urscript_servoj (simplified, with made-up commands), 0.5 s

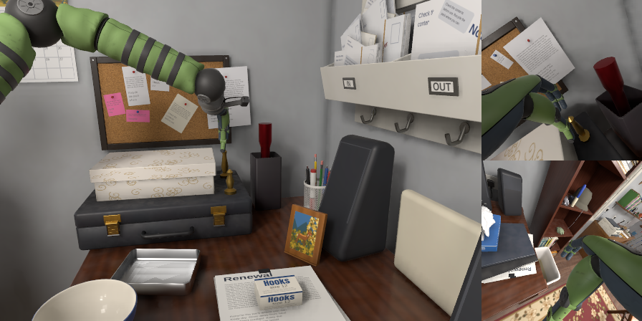R joints -39 23 3 99 -52 52 65, 566 42 311, 0 0 -100, 100 0 0, 118, tips 15 -28 141, 23 110 144, 6 110 144. L joints 104 19 51 90 -94 67 108, 190 931 219, -21 29 -93, 53 -77 -36, 47, tips 15 -10 146, 23 -72 144, 6 -72 144. Torso joints 370. Camera 807 172 409, -57 78 -25, 81 58 -2
right: servoj([-0.6728, 0.3986, 0.0597, 1.7201, -0.9029, 0.9140, 1.1432])
right: rq_move(0)
right: set_thumb([0.015, -0.028, 0.141])
right: set_index([0.023, 0.110, 0.144])
right: set_middle([0.006, 0.110, 0.144])
left: servoj([1.8082, 0.3351, 0.8949, 1.5680, -1.6345, 1.1757, 1.8924])
left: rq_move(154)
left: set_thumb([0.015, -0.010, 0.146])
left: set_index([0.023, -0.072, 0.144])
left: set_middle([0.006, -0.072, 0.144])
set_torso([0.370])

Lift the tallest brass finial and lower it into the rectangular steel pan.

left: servoj([1.7738, 0.4607, 0.8337, 1.5908, -1.7731, 1.1605, 2.0212])
left: rq_move(153)
left: set_thumb([0.015, -0.009, 0.146])
left: set_index([0.024, -0.072, 0.144])
